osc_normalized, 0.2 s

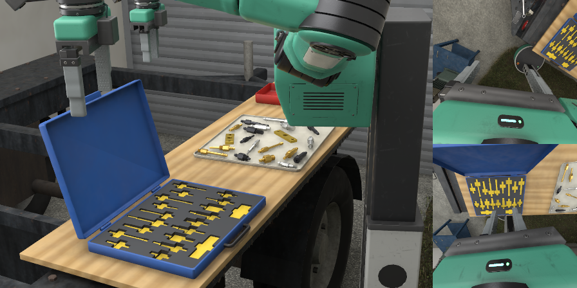R 477 -124 439, 0 0 -100, -18 -98 0, 34. L 389 560 550, 0 0 -100, 0 -100 0, 110. Base. Camera 64 1437 827, 15 -92 -37, -99 -15 -4

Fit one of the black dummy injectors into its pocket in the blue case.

[-0.099, -0.203, -0.201, 0.002, -0.001, -0.049, 0.39, 0.000, 0.000, 0.000, 0.000, 0.000, 0.000, -1.00, 0.000, 0.000, 0.000]
